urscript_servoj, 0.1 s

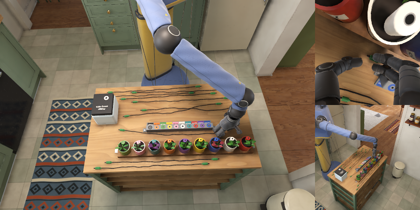R joints 83 17 -116 53 -63 10 -132, 962 -183 900, 0 0 -100, -13 -99 0, 24, tips 0 -24 158, 15 22 161, -15 22 160. Torso joints 923. Base. Camera 1196 -734 2071, -45 23 -87, 52 85 -4
servoj([1.4475, 0.2886, -2.0238, 0.9331, -1.1006, 0.1795, -2.2966])
rq_move(215)
set_thumb([0.000, -0.024, 0.158])
set_index([0.015, 0.022, 0.161])
set_middle([-0.015, 0.022, 0.160])
set_torso([0.923])
set_base([0.000, 0.000, 0.0000])

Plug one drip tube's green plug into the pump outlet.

servoj([1.4439, 0.2848, -2.0250, 0.9252, -1.0980, 0.1808, -2.2990])
rq_move(216)
set_index([0.015, 0.022, 0.160])
set_middle([-0.015, 0.023, 0.160])
set_base([0.000, 0.000, -0.0002])
